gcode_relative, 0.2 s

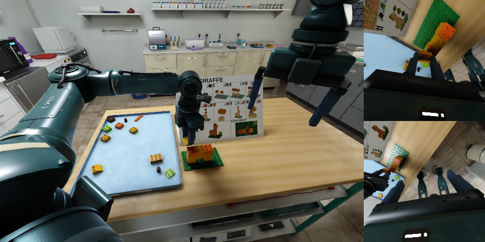R 444 6 315, 0 0 -100, 0 -100 0, 110. L 435 232 124, 1 0 -100, -50 -86 0, 31. Base. Camera 103 47 483, 68 43 -59, 54 -84 0

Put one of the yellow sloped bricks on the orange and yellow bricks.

T2 G91 G1 X8.3 Y-24.1 Z0.1 A-0.3 B-0.2 C-12.0 S0.0
